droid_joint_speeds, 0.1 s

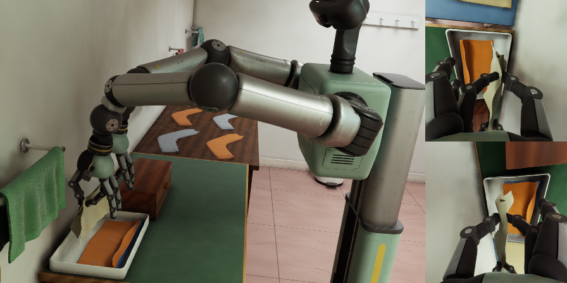R joints 107 -7 -124 53 -64 23 -22, 701 7 182, 21 0 -98, -97 8 -21, 0, tips 0 0 143, 23 78 145, 0 18 145, -23 87 142. L joints 108 20 -120 70 -65 15 -43, 703 180 183, 21 -1 -98, 98 -8 21, 0, tips 0 16 144, 23 -78 145, 0 -1 145, -23 -78 145. Torso joints 739. Base. Camera 403 1212 733, -1 -94 -33, -100 -2 8

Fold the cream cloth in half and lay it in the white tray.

[0.01, 0.05, 0.02, 0.07, 0.00, -0.03, 0.01, 1.00, 0.000, 0.000, 0.000, 0.000, 0.000, 0.000, 0.000, 0.000, 0.000, 0.000, 0.000, 0.000, 0.01, -0.02, 0.01, 0.00, -0.01, 0.00, 0.02, 1.00, 0.000, 0.000, 0.000, 0.000, 0.000, 0.000, 0.000, 0.000, 0.000, 0.000, 0.000, 0.000, 0.000, 0.000, 0.000, 0.00]
